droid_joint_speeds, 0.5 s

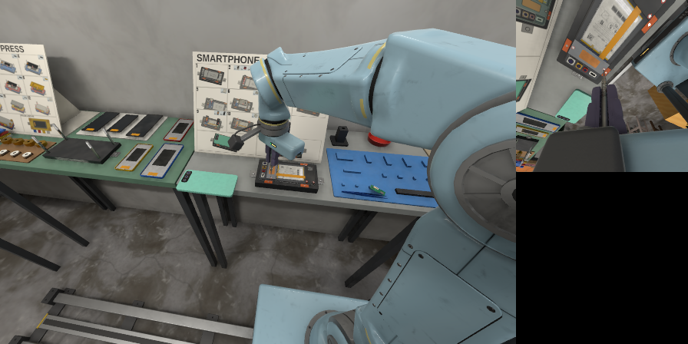R joints -21 5 14 103 -26 86 50, 386 214 99, 1 0 -100, -65 -76 0, 7. Torso joints 258. Base. Head 8 46. Camera 19 195 427, 69 10 -72, 14 -99 0

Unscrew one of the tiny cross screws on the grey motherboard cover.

[0.08, -0.03, 0.10, 0.03, 0.00, -0.03, -1.82, 1.00, 0.000, 0.000, 0.000, 0.000, 0.00, 0.00]
